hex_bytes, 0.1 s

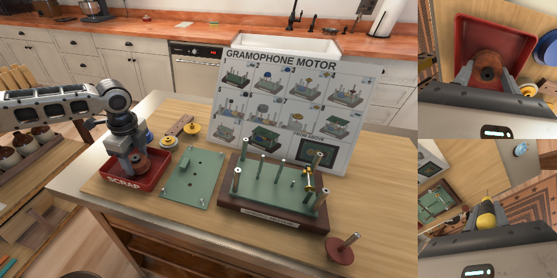R 461 132 146, 2 100 1, 84 -1 -54, 29. L -205 414 376, 0 100 0, 30 0 95, 60. Base. Head 18 41. Camera 457, 0 66 75, 100 0 0

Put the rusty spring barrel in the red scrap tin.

800800800800800800D3F7FE7FD81C8008008008CC800800800800800
